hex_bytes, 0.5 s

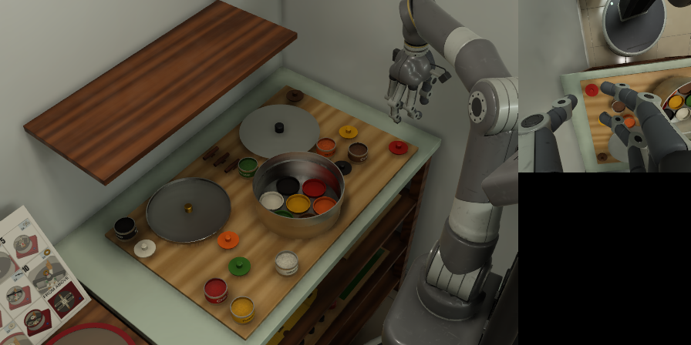R 353 1083 1249, 4 100 -5, -76 0 -64, 85, tips 0 -61 177, 30 2 174, 0 48 179, -30 2 174. Base. Camera 1321, -3 73 69, 100 4 0

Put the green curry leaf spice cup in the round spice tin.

62DA3087C7A38D8C7C7C680080C7FC8007C17D68007EB7F88007757B4800800800
